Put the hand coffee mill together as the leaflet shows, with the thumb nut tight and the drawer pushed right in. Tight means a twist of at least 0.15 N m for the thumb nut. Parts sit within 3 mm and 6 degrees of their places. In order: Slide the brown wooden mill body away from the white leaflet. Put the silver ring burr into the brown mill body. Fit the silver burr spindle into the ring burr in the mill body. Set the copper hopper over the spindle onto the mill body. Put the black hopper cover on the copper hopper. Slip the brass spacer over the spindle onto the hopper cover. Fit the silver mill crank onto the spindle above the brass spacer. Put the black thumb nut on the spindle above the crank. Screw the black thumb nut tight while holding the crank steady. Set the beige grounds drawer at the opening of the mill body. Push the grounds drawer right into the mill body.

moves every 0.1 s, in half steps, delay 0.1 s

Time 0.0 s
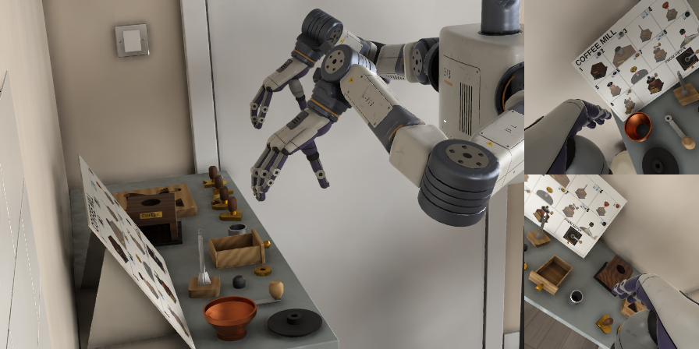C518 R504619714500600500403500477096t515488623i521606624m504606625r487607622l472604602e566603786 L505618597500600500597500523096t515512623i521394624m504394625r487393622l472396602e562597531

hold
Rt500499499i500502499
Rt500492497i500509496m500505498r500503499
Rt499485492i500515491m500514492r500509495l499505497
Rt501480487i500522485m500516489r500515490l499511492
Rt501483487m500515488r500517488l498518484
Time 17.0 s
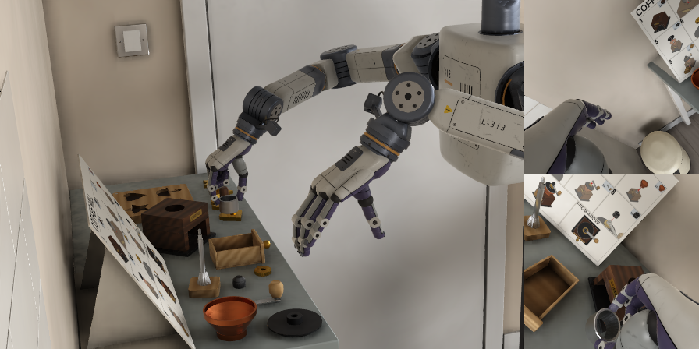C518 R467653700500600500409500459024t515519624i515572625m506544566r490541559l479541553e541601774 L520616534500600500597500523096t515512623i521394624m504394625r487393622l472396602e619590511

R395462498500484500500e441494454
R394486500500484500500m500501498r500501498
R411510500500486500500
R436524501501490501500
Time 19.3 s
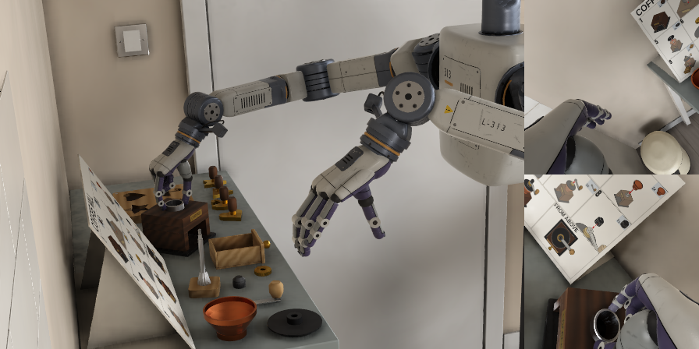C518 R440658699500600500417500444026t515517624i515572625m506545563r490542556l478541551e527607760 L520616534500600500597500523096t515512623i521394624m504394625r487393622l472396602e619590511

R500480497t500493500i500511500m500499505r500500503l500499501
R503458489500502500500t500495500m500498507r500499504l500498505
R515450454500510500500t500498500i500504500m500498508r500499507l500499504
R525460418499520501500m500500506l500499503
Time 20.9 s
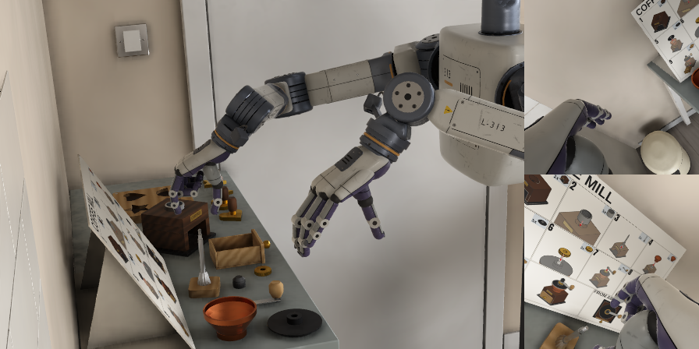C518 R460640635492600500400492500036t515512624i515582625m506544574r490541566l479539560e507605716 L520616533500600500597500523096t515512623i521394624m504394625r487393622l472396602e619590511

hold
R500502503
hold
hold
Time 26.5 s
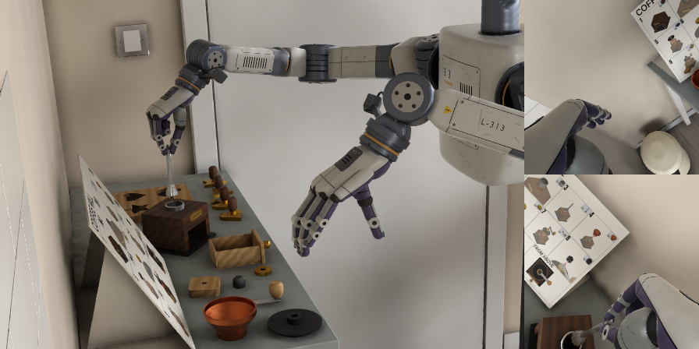C518 R440627699493600496414492450000t515538624i516555625m506545563r490543556l478541551e528597763 L520616534500600500597500523096t515512623i521394624m504394625r487393622l472396602e619590511

R503514503
R506522503
R506526503
R504524502
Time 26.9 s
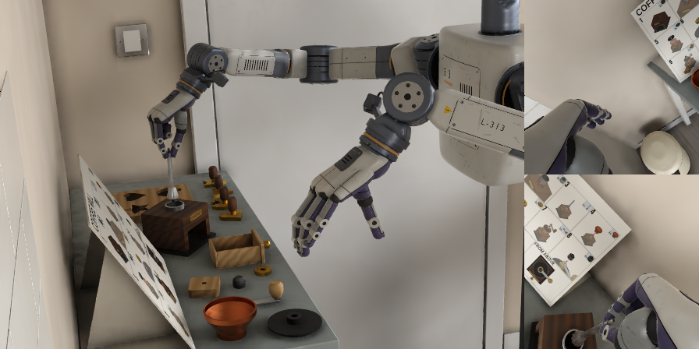C518 R440631700493600496414492450000t515538624i516555625m506545563r490543556l478541551e529599764 L520616534500600500597500523096t515512623i521394624m504394625r487393622l472396602e619590511

R500516500
R500510500
R500506500
hold
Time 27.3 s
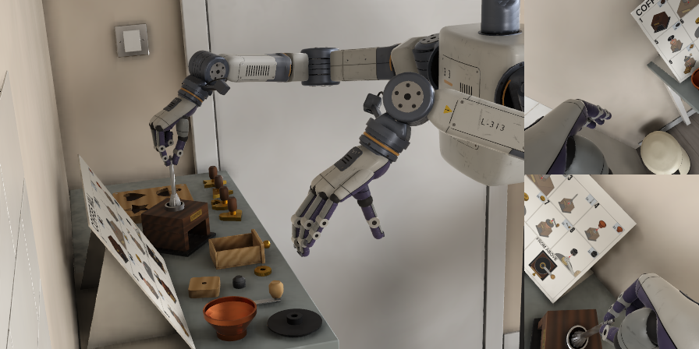C518 R441634700493600496414492450000t515538624i516555625m506545563r490543556l478541551e529600764 L520616534500600500597500523096t515512623i521394624m504394625r487393622l472396602e619590511

hold
hold
hold
R499500499
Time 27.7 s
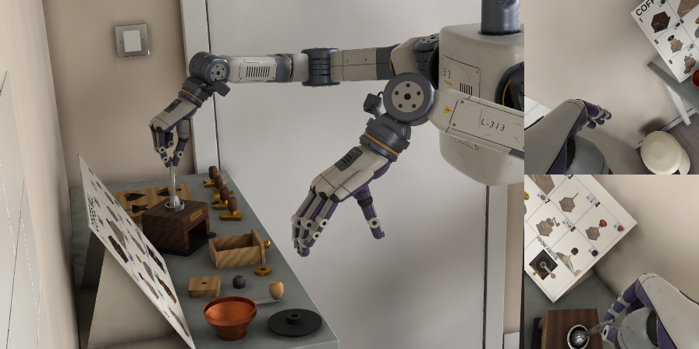C518 R441634700493600496414492450000t515538624i516555625m506545563r490543556l478541551e529600764 L520616534500600500597500523096t515512623i521394624m504394625r487393622l472396602e619590511

R499504499
R500508497
R500510497
R499510499
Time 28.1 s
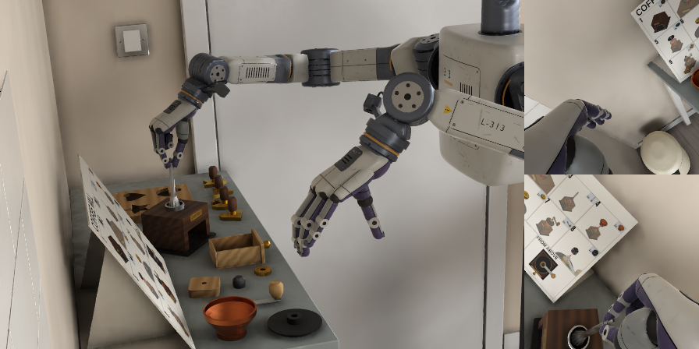C518 R440635700493600496414492450000t515538624i516555625m506545563r490543556l478541551e529600764 L520616534500600500597500523096t515512623i521394624m504394625r487393622l472396602e619590511

R500508500
hold
hold
R500500500
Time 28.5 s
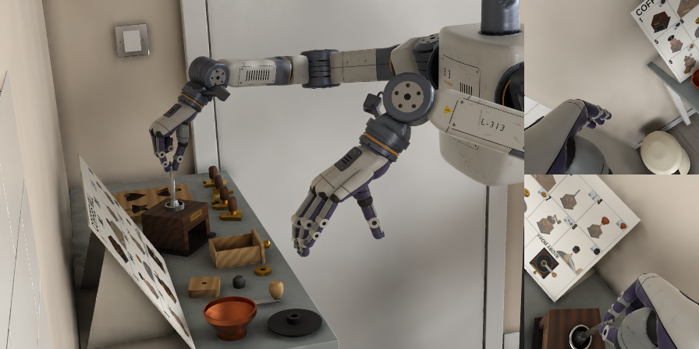C518 R440637700493600496414492450000t515538624i516555625m506545563r490543556l478541551e529601764 L520616534500600500597500523096t515512623i521394624m504394625r487393622l472396602e619590511

hold
R500500500t503513496l500501500
hold
R501500501
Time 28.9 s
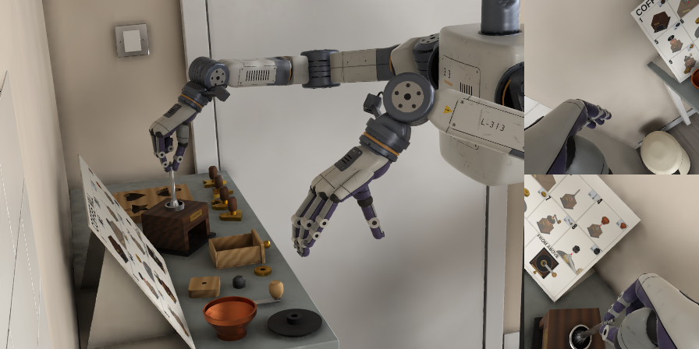C518 R440637700493600496414492450000t515538624i516555625m506545563r490543556l478542551e529601764 L520616534500600500597500523096t515512623i521394624m504394625r487393622l472396602e619590511

R501504501
R500506500
R500508500
R500508500
